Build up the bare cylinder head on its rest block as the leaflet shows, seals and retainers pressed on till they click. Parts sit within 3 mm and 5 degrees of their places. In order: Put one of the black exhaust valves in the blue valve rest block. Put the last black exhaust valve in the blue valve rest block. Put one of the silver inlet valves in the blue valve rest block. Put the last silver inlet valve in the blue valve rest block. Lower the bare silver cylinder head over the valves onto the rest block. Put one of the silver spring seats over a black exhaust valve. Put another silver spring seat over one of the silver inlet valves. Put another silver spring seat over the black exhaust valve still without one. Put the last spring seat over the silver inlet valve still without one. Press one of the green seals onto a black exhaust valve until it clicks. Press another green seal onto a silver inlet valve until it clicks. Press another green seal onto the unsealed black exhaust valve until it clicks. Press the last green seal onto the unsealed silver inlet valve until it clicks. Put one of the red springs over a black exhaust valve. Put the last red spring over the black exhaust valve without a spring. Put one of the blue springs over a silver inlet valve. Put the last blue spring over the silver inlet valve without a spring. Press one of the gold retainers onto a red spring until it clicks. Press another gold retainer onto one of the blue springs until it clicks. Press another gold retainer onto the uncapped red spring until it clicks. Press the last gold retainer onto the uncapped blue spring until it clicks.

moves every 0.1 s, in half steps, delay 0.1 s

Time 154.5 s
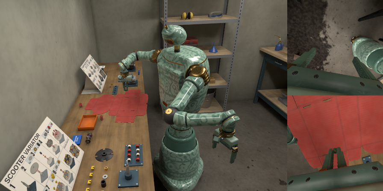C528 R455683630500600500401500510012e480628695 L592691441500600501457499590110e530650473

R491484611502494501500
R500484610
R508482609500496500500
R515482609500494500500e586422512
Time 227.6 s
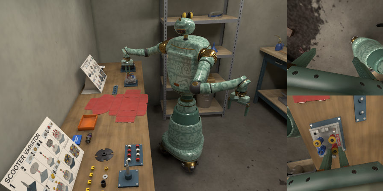C528 R454681724500600500400500495020e504644774 L651691539500600501440499580110e584651559

R500518500
R502524499
R500524500
R501526502
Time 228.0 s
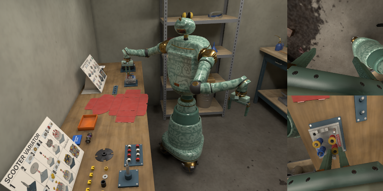C528 R454683724499600500400499495020e504646773 L652691539500600501440499580110e584651559

hold
hold
R500516503e505516496
R500508503e503510497
R498500501
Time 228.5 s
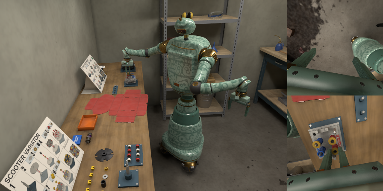C528 R454683724499600500400499495020e504647773 L652691539500600501440499580110e584651558

R500494500
hold
R501494502
hold
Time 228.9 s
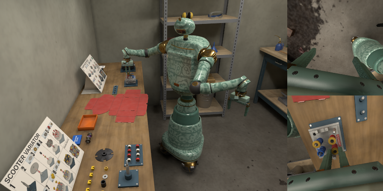C528 R454683724500600500400500495020e504646773 L651691539500600501440499580110e584651558

hold
R500494500500502500510
R500494500500502500506
hold
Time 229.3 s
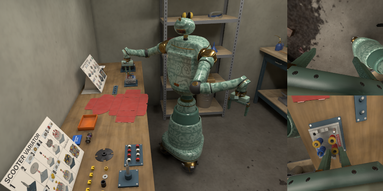C528 R454682724499600500400499496030e504646773 L651691539500600501440499580110e584651558

hold
hold
hold
R501488502
R501474502
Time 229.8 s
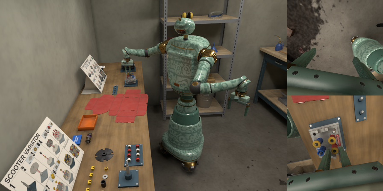C528 R454682724500600500400500496026e504645774 L651691539500600501440499580110e584651559

R501456502
R502448499500498500512
R502452499
R500466500
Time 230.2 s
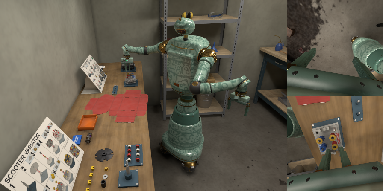C528 R454674724499600500400499496026e502639775 L651691539500600501440499580110e584651559

R500482500
hold
R501498502
hold
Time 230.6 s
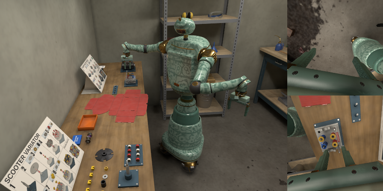C528 R454669724500600500400499495038e501635776 L651691539500600501440499580110e584651559

hold
R500500500
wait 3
B499495500
B497488500
B494478500
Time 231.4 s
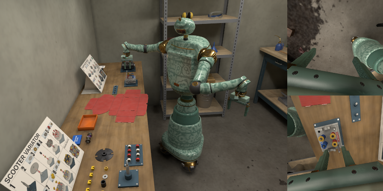C528 R453669725499600500400499495038e500635778 L651691541500600501440499580110e583651561

B492470500
B490464500
B488459500
B488455499
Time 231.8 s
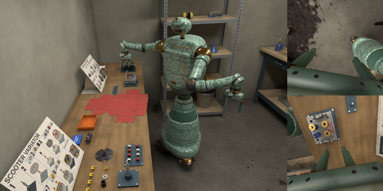C528 R448669740500600500400500495038e495635791 L645691555500600501440499580110e577651574

B488454499
B488455500
B488457500
B489462500
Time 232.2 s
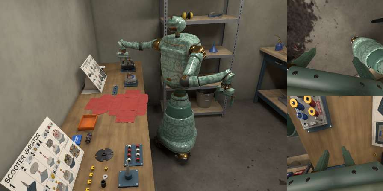C528 R441670756500600500400500496038e489635805 L638691572500600501440499580110e571651588

B491468500
B494476500
B496484500
hold
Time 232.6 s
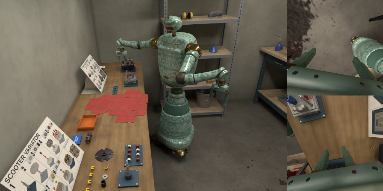C528 R436670769500600500400500496038e484635819 L633690584500600501440499580110e566651602

hold
hold
hold
hold
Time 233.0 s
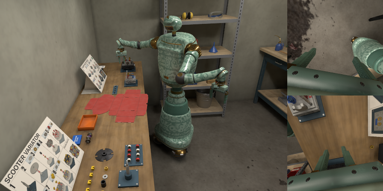C528 R436669769499600500400499496038e483635820 L633691584500600501440499580110e565651603

hold
hold
hold
R491504505497506500500
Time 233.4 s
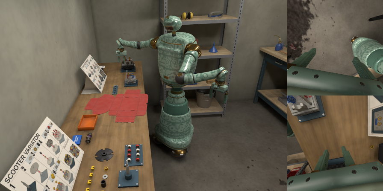C528 R436669769500600500400500496038e483635820 L633691584500600501440499580110e565651603

R478512511497514500500
R462520520496524501500
R450526525494532502500
R446530529491534502500
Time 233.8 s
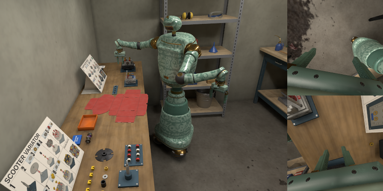C528 R430673772499600497400499508038e483636820 L633691584500600501440499580110e565651603

R443530529490536504500e498532486
R441530530491536505500
R441530530493538504500
R441530530493536504500
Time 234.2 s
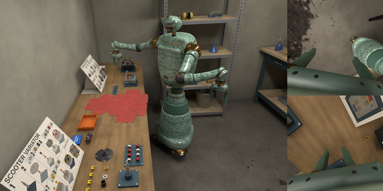C528 R419679778496600492406499534038e483642817 L633691584500600501440499580110e566651603

R441530530491536505500
R441530530491536505500e486526475
R440530531493538504500e482524470
R440532528494538505500
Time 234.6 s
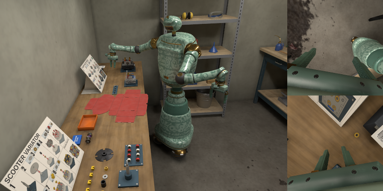C528 R406686784491599487418500557038e480645813 L633691584500600501440499580110e565651603

R440530531494538508500
R440532531494536508500
R444528530494534508500
R454524524498528507500
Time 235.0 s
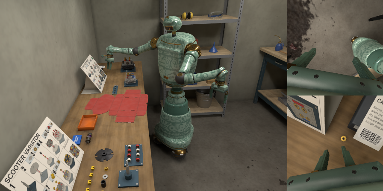C528 R393693791483597486438501579038e474649805 L633691584500600501440499580110e565651603

R468516518500520506500
R482506507498510504500
R494500502
hold
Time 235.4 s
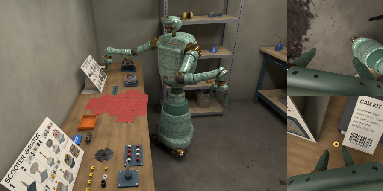C528 R389696794480597486446501584038e472649802 L633691584500600501440499580110e565651603

hold
R494514500500502500496
R487530498
R485542495500500500500
R485544495
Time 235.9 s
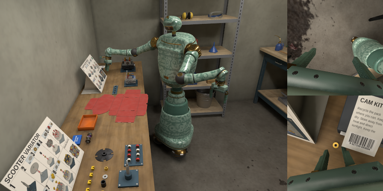C528 R387699794479597486446500584038e471650800 L633691584500600501440499580110e565651603

R490536498
R497528500
R501514502501500502500
R500504500
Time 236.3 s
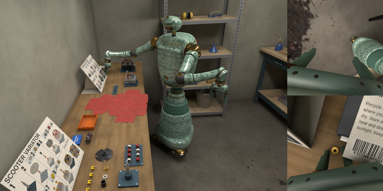C528 R385707793480597486446501584034e469651795 L633691584500600501440499580110e565651603

hold
R500500500500500500466
hold
hold
hold
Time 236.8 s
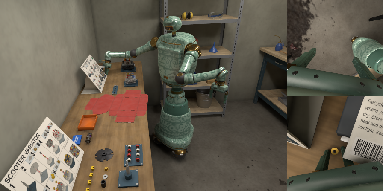C528 R385707793479597487446500584034e469651795 L633691584500600501440499580110e565651603

hold
hold
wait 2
R503478497
R509458492500498500500
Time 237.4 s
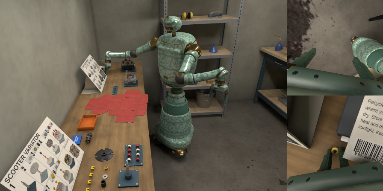C528 R385707793479597487446500584020e469651796 L633691584500600501440499580110e565651603

R530442477500488500500
R553436457499480498500
R572442440499474498500
R581450432499470498500e542502545
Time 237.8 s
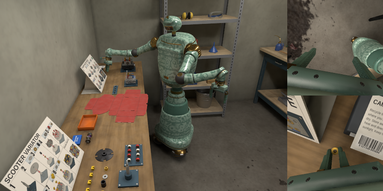C528 R392695787480597485438499579020e476651805 L633691584500600501440499580110e565651603

R586458428499468498500e539502538
R586462428499468498500e530496532
R586464428497468497500e524492527
R586462428497466497500e517488522
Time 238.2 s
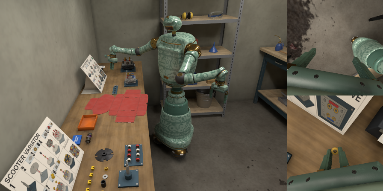C528 R407688774483597482424499566020e482651811 L633691584500600501440499580110e565651603

R586464428499466498500
R584464429499468498500
R586464428499468498500
R586464428499468498500e491478505
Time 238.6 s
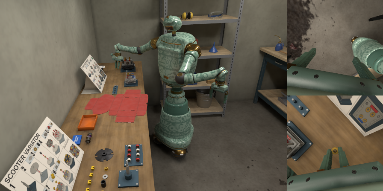C528 R427679757488597478410499544019e484646816 L633691584500600501440499580110e565651603

R586464428499468498500
R584466429499468498500
R586472428499468498500e472462492
R589478425497466497500e466470482
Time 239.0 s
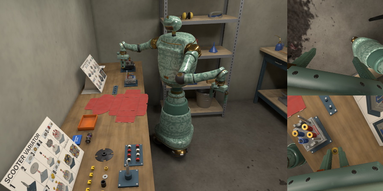C528 R444672742494597476403499523019e480639816 L633691584500600501440499580110e565651603

R589492425497466497500e464490471
R581506432499468498500e467518459
R560518447497478500500e480536462
R538524467497486500500e492536473
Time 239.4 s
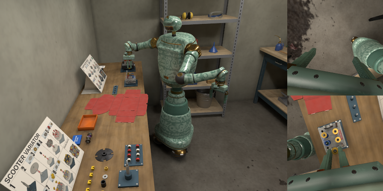C528 R462672728500597475400500500019e473641809 L633691584500600501440499580110e565651603

R517516486
hold
hold
hold
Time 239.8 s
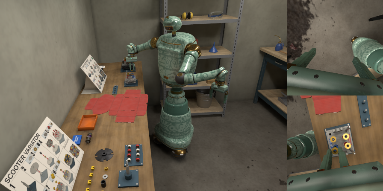C528 R465675725501597474400500496019e473644807 L633691584500600501440499580110e565651603

R501514502
R503526500
R503528500
R500520500
R500512500
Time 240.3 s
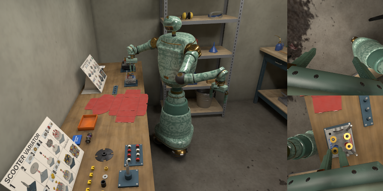C528 R465679725501597474400500496019e475647808 L633691584500600501440499580110e565651603

hold
hold
hold
R501506502
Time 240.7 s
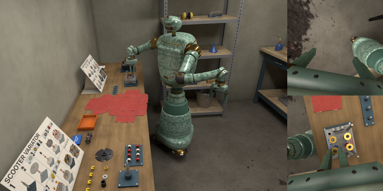C528 R465681725501597474400500496019e475647808 L633691584500600501440499580110e565651603

R501514502
R500520500e510520496
R500518503
R500518503
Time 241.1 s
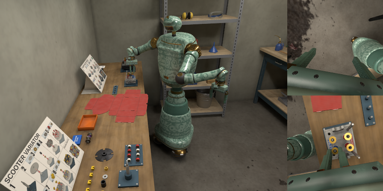C528 R465683725501596473400500496019e477650808 L633691584500600501440499580110e565651603

hold
hold
R501504502
R501496502
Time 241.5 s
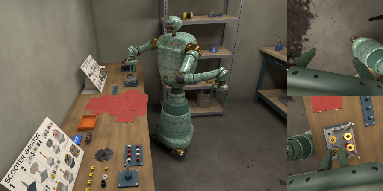C528 R465683725501596474400500496019e477649808 L633691584500600501440499580110e565651603

R501494502
hold
hold
hold
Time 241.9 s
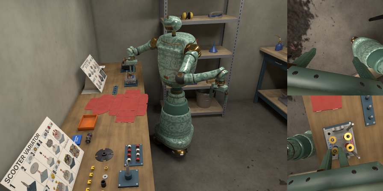C528 R465682725501597474400500496019e476649807 L633691584500600501440499580110e565651603

R500494503500498500510
R500494503500498500507
hold
hold
hold
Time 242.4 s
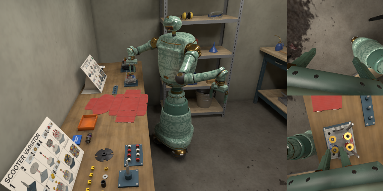C528 R465682725501597474400500495026e476648808 L633691584500600501440499580110e565651603

hold
R503482500
R501462502
R500438506503500500500e476456500
R498422515506500500500e474442501
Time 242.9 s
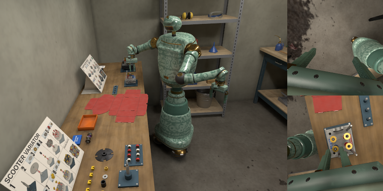C528 R465675725501597475400500495026e473643808 L633691584500600501440499580110e565651603

R490424540513500499500e483422514
R483436568521500500540e500414534
R480454587527500500540e517412544
R478464591527500500540e526412539
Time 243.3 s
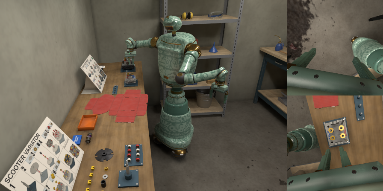C528 R462662735500599485400500495041e472630811 L633691584500600501440499580110e565651603

R481476572521500500540
R488484550516500500534
R494492527
R498498510504500502500
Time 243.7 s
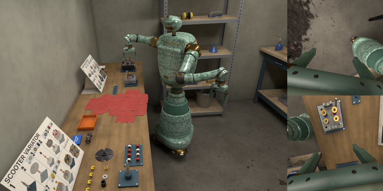C528 R459657748500600499400500496100e477614818 L633691584500600501440499580110e566651603

R500500503
hold
hold
hold
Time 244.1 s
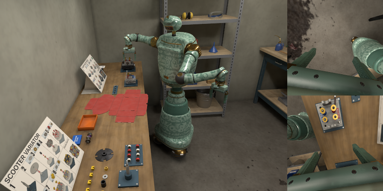C528 R459657749500600500400500496100e477612818 L633691584500600501440499580110e566651603

hold
hold
hold
hold
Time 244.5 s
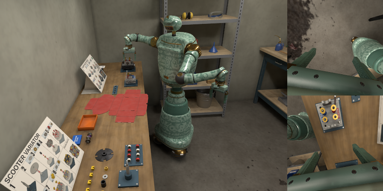C528 R459657749500600500400500496100e477612818 L633691584500600501440499580110e566651603

hold
hold
hold
hold
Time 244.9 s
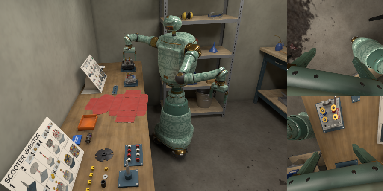C528 R459657749500600500400500496100e477612818 L633691584500600501440499580110e566651603

done
